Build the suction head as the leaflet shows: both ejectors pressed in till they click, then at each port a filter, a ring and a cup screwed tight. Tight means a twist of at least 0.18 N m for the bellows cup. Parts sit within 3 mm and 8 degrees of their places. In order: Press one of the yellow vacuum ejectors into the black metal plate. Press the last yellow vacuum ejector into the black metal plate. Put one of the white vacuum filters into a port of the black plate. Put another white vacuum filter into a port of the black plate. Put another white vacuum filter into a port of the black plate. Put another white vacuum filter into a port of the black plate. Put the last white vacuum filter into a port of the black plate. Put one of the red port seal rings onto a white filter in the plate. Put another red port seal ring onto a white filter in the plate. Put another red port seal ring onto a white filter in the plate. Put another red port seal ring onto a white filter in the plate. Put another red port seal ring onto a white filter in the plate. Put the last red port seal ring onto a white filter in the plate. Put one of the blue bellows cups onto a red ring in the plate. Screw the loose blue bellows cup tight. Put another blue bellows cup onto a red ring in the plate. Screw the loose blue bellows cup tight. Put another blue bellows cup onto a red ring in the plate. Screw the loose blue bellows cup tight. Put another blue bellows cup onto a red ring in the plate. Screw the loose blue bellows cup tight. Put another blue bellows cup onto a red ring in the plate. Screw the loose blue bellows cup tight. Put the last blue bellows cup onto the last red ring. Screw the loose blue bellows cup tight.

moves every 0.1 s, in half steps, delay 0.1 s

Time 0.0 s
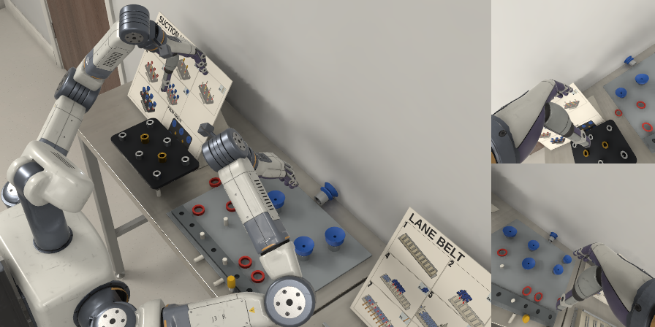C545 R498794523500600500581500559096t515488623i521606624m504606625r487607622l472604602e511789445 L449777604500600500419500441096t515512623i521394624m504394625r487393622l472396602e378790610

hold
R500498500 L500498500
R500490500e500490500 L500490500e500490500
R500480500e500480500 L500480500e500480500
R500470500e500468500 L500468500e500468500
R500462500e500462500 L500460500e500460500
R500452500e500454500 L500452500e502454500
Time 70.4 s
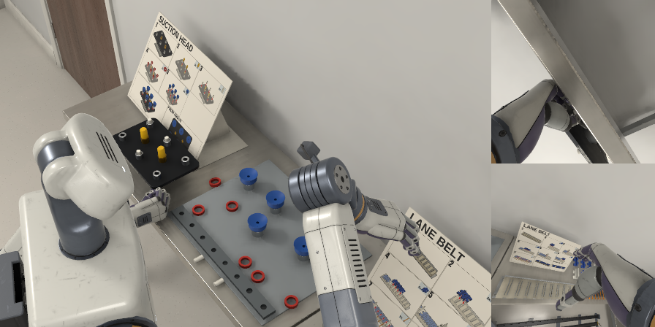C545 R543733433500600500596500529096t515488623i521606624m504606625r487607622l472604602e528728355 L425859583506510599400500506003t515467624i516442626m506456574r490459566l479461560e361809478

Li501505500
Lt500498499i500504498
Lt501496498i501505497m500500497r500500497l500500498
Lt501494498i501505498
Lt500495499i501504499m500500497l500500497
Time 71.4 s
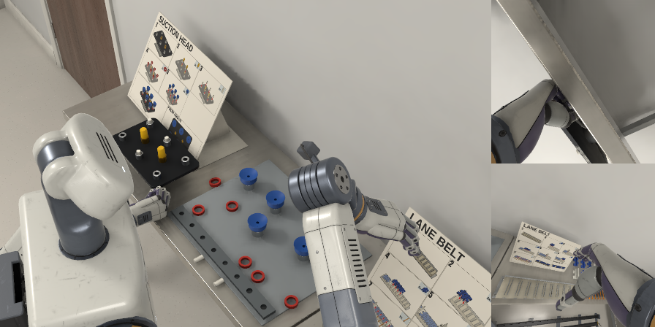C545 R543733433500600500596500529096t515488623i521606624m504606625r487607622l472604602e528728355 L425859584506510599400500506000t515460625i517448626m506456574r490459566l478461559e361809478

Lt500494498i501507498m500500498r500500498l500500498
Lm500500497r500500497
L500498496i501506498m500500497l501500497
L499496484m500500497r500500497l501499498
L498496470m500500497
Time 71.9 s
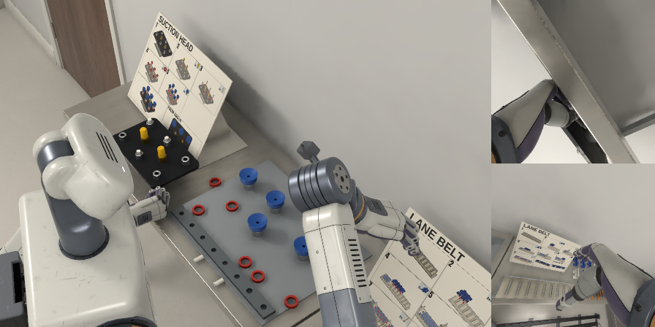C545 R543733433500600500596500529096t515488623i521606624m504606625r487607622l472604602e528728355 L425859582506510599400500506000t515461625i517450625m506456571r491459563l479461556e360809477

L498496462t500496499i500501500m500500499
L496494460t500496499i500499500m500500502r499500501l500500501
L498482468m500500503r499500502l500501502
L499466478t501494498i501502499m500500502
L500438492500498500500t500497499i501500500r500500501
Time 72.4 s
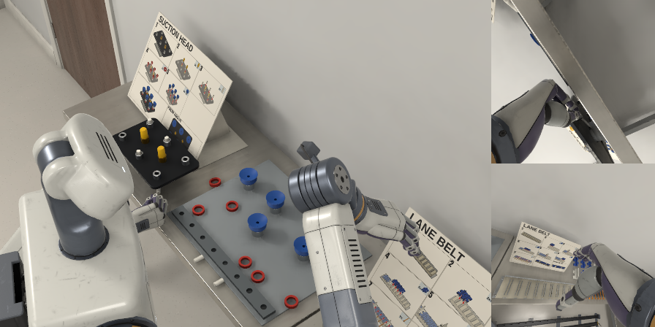C545 R543733433500600500596500529096t515488623i521606624m504606625r487607622l472604602e528728355 L424855574506511599400500506000t514461625i517450625m506456572r490460563l479461557e359806469

L500416506500494500500i500499500m500500501r500500501l500500501e479476483
L506414536500486500500r500500501e498498496
L509428562500480500500m500500501r500500501e526526509
L511464564500482500500i500499500m500500501
L508496548500488500500
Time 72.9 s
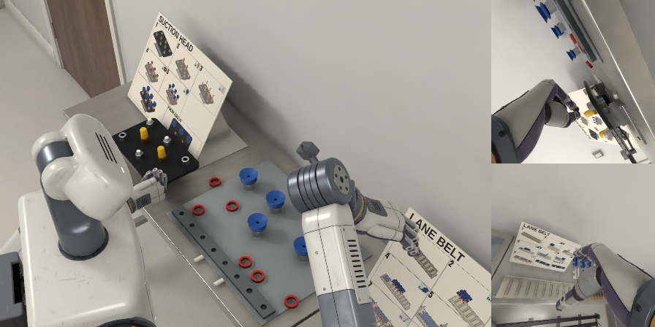C545 R543733432500600500596500529096t515488623i521606624m504606625r487607622l472604602e528728355 L425838582496511599400500496000t514462625i517450625m506456573r490460565l478461558e358806468

L503510526
hold
hold
hold
hold
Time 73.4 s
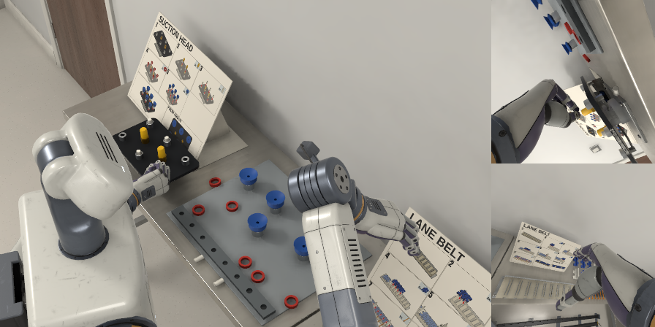C545 R543733432500600500596500529096t515488623i521606624m504606625r487607622l472604602e528728355 L425839587492511599400500492000t514461625i517450625m506456573r490460565l478461558e363810470

hold
hold
hold
hold
hold
Lt500497499i500498500
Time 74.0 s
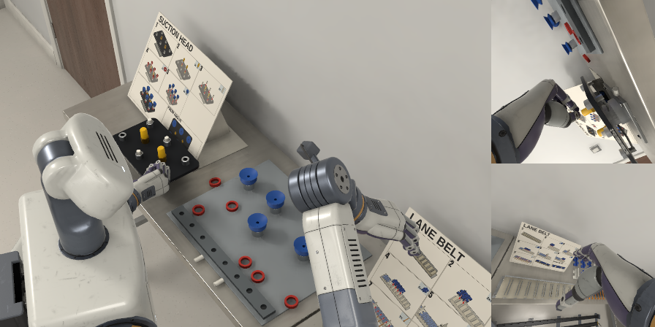C545 R543733433500600500596500529096t515488623i521606624m504606625r487607622l472604602e528728355 L426839587492511599400500492000t514462625i518450625m506456573r490460565l478461558e363810470

hold
hold
Li500499500
hold
hold
hold
hold
hold
hold
hold
hold
hold
hold
hold
hold
hold
hold
Li500498500
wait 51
Li500498500
hold
hold
hold
hold
hold
hold
hold
hold
hold
hold
hold
hold
hold
hold
hold
hold
hold
hold
hold
hold
hold
hold
hold
hold
hold
hold
hold
hold
hold
hold
hold
hold
hold
hold
hold
hold
hold
hold
hold
hold
hold
hold
hold
hold
hold
hold
hold
Lt500497498
hold
Lm500500499
Lt500495498i500500499m500500498r500500499l501500499
L498500500500500496500t500496499i500499500
L494500498501502488500t500502500i499492501m500501500
L490500497501506478500t500511500i498483502m500500502r500500501l500500501
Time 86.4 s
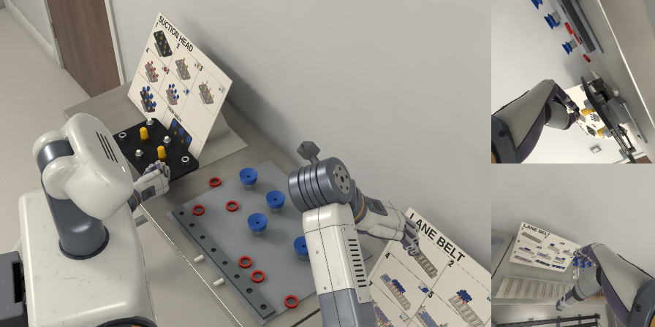C545 R543733433500600500596500529096t515488623i521606624m504606625r487607622l472604602e528728355 L425839587493511599400502492000t514462624i518451625m506456571r490460564l479461558e362810470

L488498495500510470500t500514500i498478502m500500503r500500502l500500502
L484498495500512464500i498482500e454464540
L484498495500512462500t500506500i499493498e458466542
L484500495500512462500t500501500
L484498495498512462500i499501499
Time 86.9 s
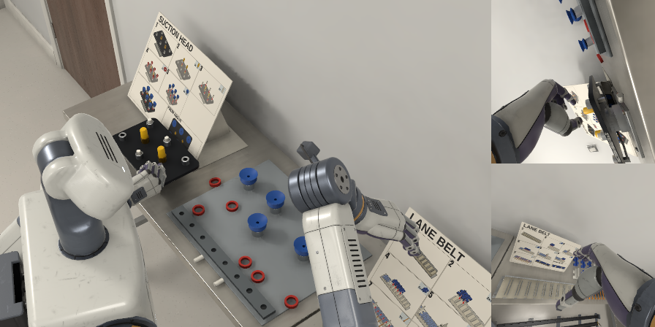C545 R543733433500600500596500529096t515488623i521606624m504606625r487607622l472604602e528728355 L422838585505511599405531501017t514475624i516430626m506456574r490460566l479461560e352802479

L484498495496512462500
L484498495496510462500t500499500
L486500495496510462500t501499500
L486500495494510462500
L486500495494510462500
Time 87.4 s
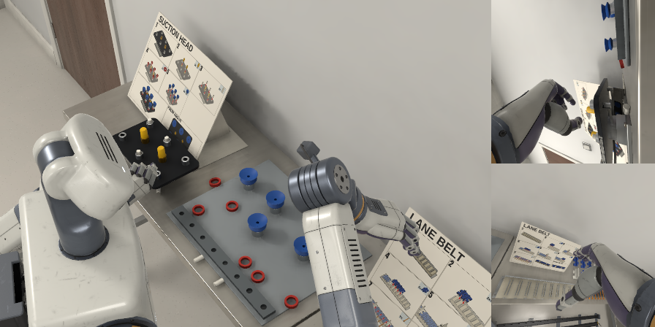C545 R543733433500600500596500529096t515488623i521606624m504606625r487607622l472604602e528728355 L419838584519510598421561509016t515475624i515431625m506456574r490460566l479461560e350799486

L484498497492510462500
L484498497492510462500
L486500495492510462500t500499500
L486500495490510462500
L486498495490510462500
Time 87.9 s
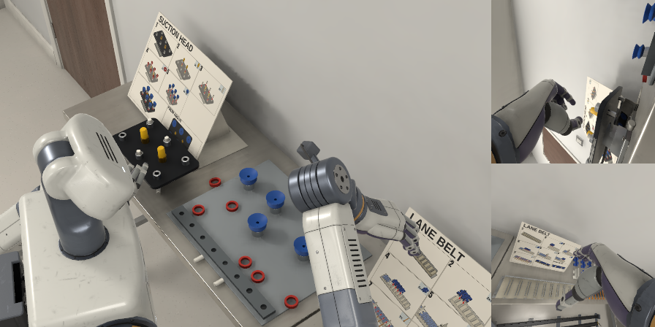C545 R543733433500600500596500529096t515488623i521606624m504606625r487607622l472604602e528728355 L416838582530509595444582510016t515474624i515431625m506456574r490460566l479461560e351800489

L486498495488508463500
L486500495488508463500
L486500493486508463500
L486500495486506465500e506504502
L486502495484504465500e506504500
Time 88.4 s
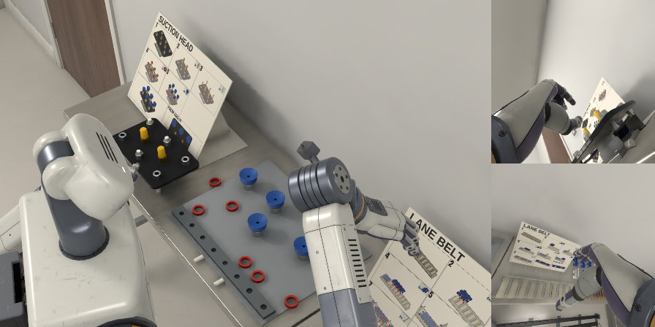C545 R543733433500600500596500529096t515488623i521606624m504606625r487607622l472604602e528728355 L412837581541507591478598502015t515473624i515431625m506456574r490460566l479461560e353802490

L488502495484504465500
L488500493484504463500
L488500493484504463500
L490500493484502465500
L490500493482500465500
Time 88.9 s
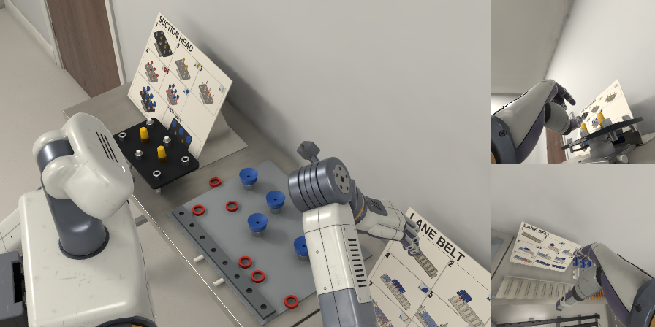C545 R543733433500600500596500529096t515488623i521606624m504606625r487607622l472604602e528728355 L409837579547506588510599488015t515473624i515431625m506456574r490460566l479461560e355804487

L492502492480498465500
L492502492480496465500
L494502492480494467500
L494502492478494467500
L495502490478492467500
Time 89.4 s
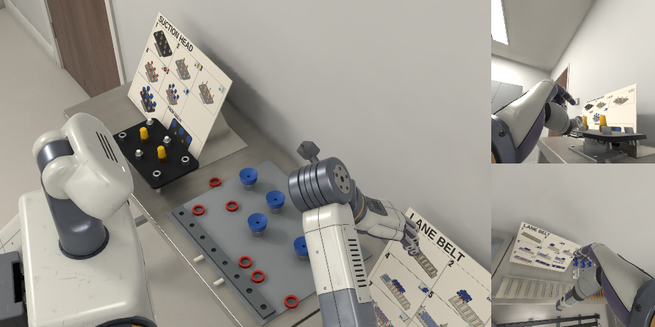C545 R543733433500600500596500529096t515488623i521606624m504606625r487607622l472604602e528728355 L407838577546506588537589474015t515473624i515431625m506456574r490460566l479461560e356805482

L497502490478490469500e505504472
L502504492478488469500e499498486
L502504492476486471500e490492503
L504504494476484471500e489490511
L506506494476484471500e489492517
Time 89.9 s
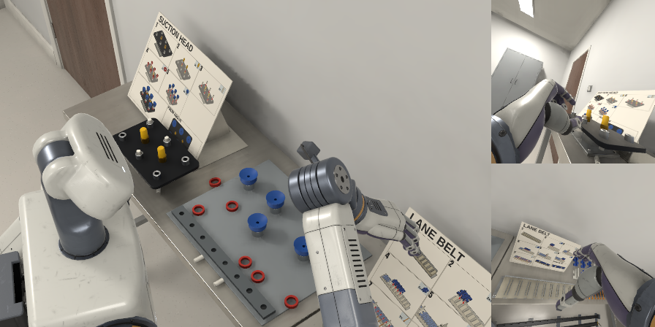C545 R543733432500600500596500529096t515488623i521606624m504606625r487607622l472604602e528728355 L406839575540511591563569463015t515473624i515431625m506456574r490460566l479461560e356805477

L508506494477484473500e491492522
L510506491475482475500e491494526
L512504493475480477500e496496530
L514506493473480477500e500500530
L514506495475482481500e507506516
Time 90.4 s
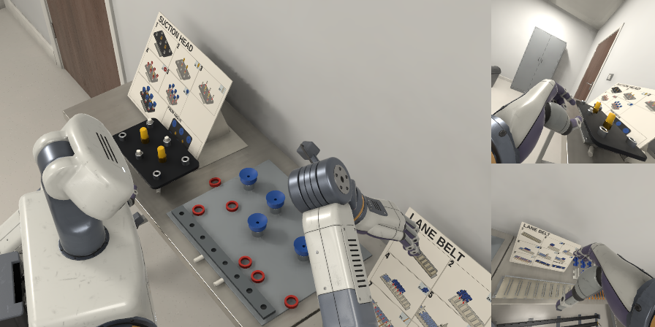C545 R543733433500600500596500529096t515488623i521606624m504606625r487607622l472604602e528728355 L408841573529524593584541463015t515473624i515431625m506456574r490460566l479461560e354803484

L512506495479484485500e510510507
L508504498486488491500e509508510
L506502500492494494500e503502510
hold
L500500500
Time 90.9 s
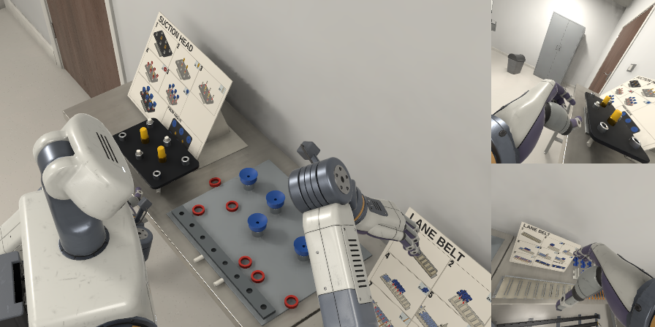C545 R543733433500600500596500529096t515488623i521606624m504606625r487607622l472604602e528728355 L410842572522535591591527468015t515473624i515431625m506456574r490460566l479461560e355804486

hold
hold
L504502498496498498500
L508502498490492495500
L512504497481486489500e516516507
L516506497477482487500e517516523
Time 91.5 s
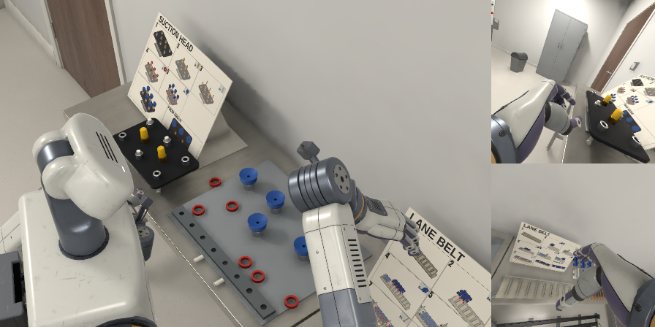C545 R543733433500600500596500529096t515488623i521606624m504606625r487607622l472604602e528728355 L411843572520538590593523470015t515473624i515431625m506456574r490460566l479461560e357806486

L520506499473480489500e525522523
L522508499471480489500e537530512
L522510497471478489500e544536504
L522508497474478491500
L522508497474476493500e562542497
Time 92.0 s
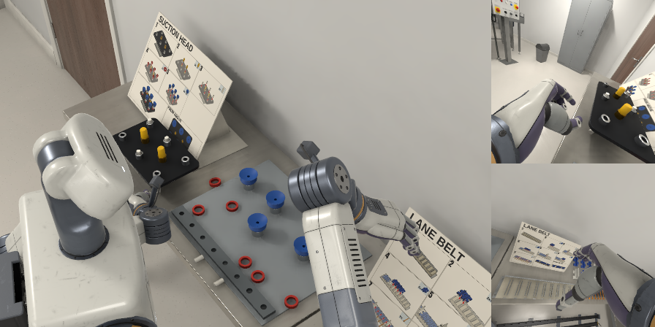C545 R543733433500600500596500529096t515488623i521606624m504606625r487607622l472604602e528728355 L415845571511555583598508482015t515473624i515431625m506456574r490460566l479461560e364812489

L524508499474476493500e570542498
L524510499476476493500
L520510499480478495500
L514518499486486497500
L504530500494494500500
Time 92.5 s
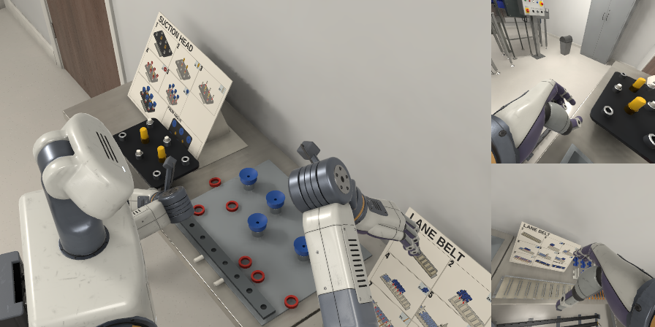C545 R543733433500600500596500529096t515488623i521606624m504606625r487607622l472604602e528728355 L420848570499572570600500502015t515473624i515431625m506456574r490460566l479461560e380821490

L500536500
L500538500
L502536506
L505534514
L507526524
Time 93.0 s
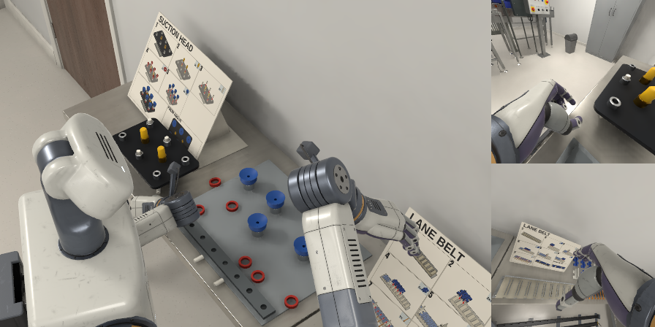C545 R543733433500600500596500529096t515488623i521606624m504606625r487607622l472604602e528728355 L421857570497574568600501504015t515473624i515431625m506456574r490460566l479461560e383823489

L510518530e513504525
L512510533
L512504535
L510502532i500501500
L510504530t500498500i501504500m500500497r500500498l500500498
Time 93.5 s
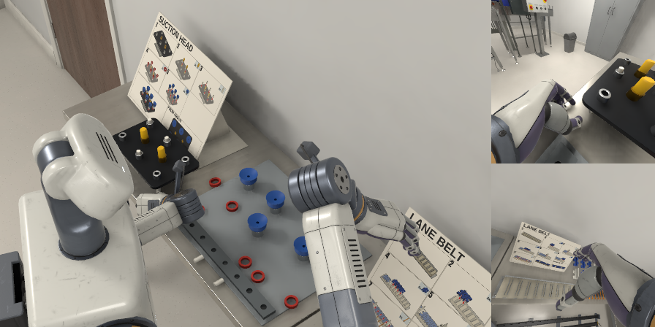C545 R543733432500600500596500529096t515488623i521606624m504606625r487607622l472604602e528728355 L423861577497573568600501504015t515473624i515431625m506456574r490460566l479461560e387824495

L505504524r500500497
L503504522t499498500i500504499m500500497l501500497e514504505
L501504518t500498500i500503499m500500497r500500497
L499504516t499498500m500500497l500499498
L499504518i500502500m500500497r500499498
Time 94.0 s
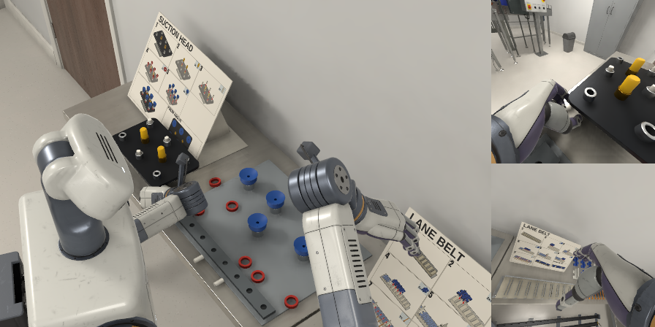C545 R543733432500600500596500529096t515488623i521606624m504606625r487607622l472604602e528728355 L425861584497573568600500504008t517469623i516436625m506456570r490460562l479461556e391824498

L499504518l500499499e514504499
Lt499501500
Lt499502500i500499500m500500501
Lt498503501i499498501r500500501l500501501
Lt499500500i500501500m500500502
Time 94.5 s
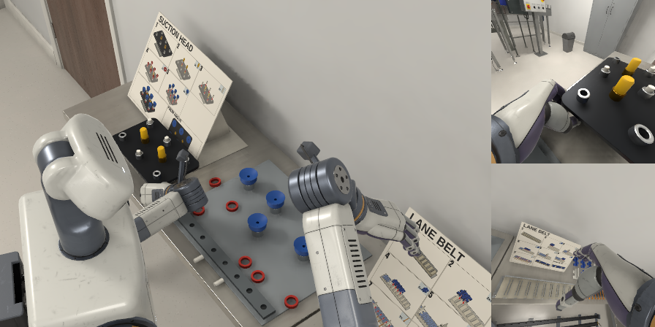C545 R543733432500600500596500529096t515488623i521606624m504606625r487607622l472604602e528728355 L425861586497573568600500504006t517468623i516438625m506457570r490459562l478460556e393825498

Lt499499500m500500501
L500504502t499498500i500502500m500500499r500500499l501500499
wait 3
Lt499498500i500502500
hold
hold
Lt499498499i500503499
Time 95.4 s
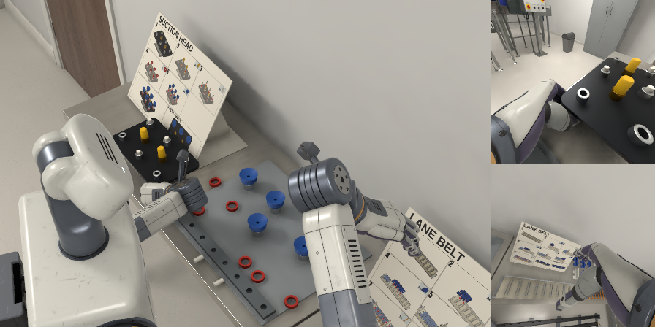C545 R543733432500600500596500529096t515488623i521606624m504606625r487607622l472604602e528728355 L425861586497573568600501504002t517466624i516440625m507457568r490459561l479460555e393825498

Lr500499499
hold
hold
L500500498t499498500
L500498498
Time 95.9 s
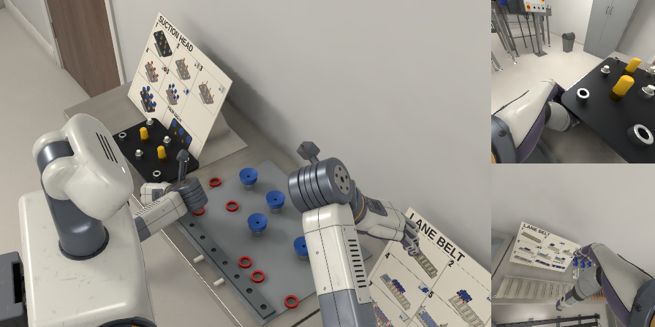C545 R543733432500600500596500529096t515488623i521606624m504606625r487607622l472604602e528728355 L425861586497573568600501504001t517465623i516441624m507457568r490458560l479460555e393825499

Li500501500
Lt499499500
hold
hold
L500500492i500502500
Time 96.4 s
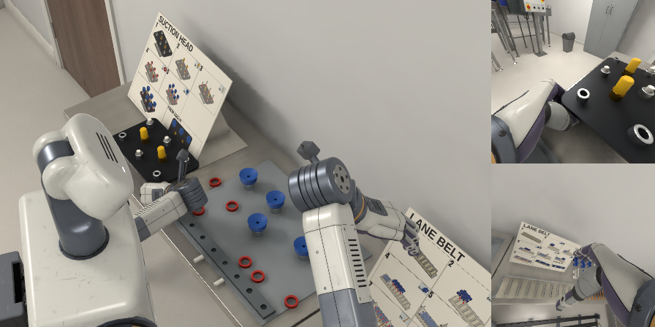C545 R543733433500600500596500529096t515488623i521606624m504606625r487607622l472604602e528728355 L425861586497574568600501504001t516465624i516441625m507457568r490458560l479460555e393825498

L501498484t500498500
L501498478
L499498476i500503499
L494500470t500497499
L492498462
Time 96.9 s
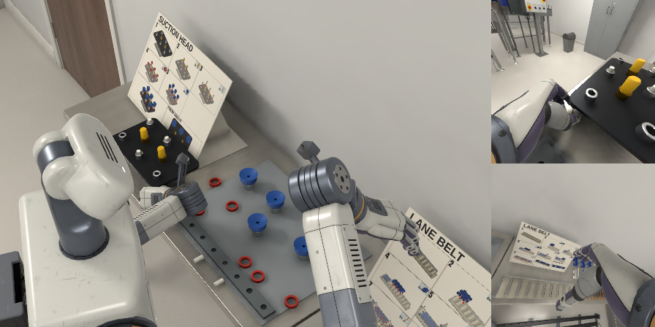C545 R543733433500600500596500529096t515488623i521606624m504606625r487607622l472604602e528728355 L424861581497574568600501504000t516465624i516442625m507457568r490458560l479460555e391825494

L488494455
L483488451
L484474459
L488458471e479492485
L495448486e486494501
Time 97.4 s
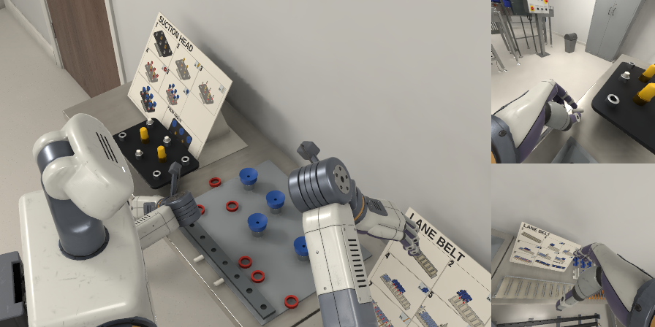C545 R543733432500600500596500529096t515488623i521606624m504606625r487607622l472604602e528728355 L421857571497574568600500504000t516464624i516442625m507457568r490458560l479460555e387824487

L500450496e492498508
L500470500
hold
hold
L500500500
hold
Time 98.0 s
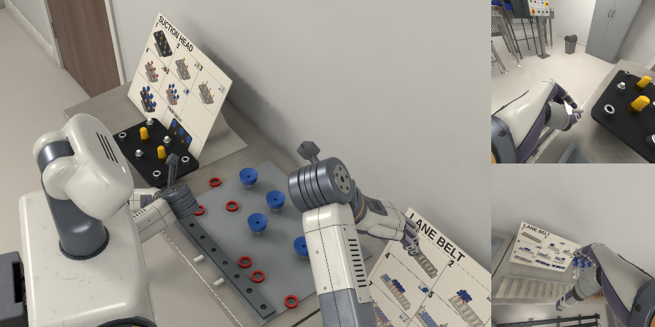C545 R543733433500600500596500529096t515488623i521606624m504606625r487607622l472604602e528728355 L421849569497574568600501504000t516464624i516442625m507457568r490458560l479460555e384824487

L502498500502504496500
L502496500504510492500
L504496498507518488500
L506494498511526481500
L506494496515530479500
L506494496517532479500e417452490
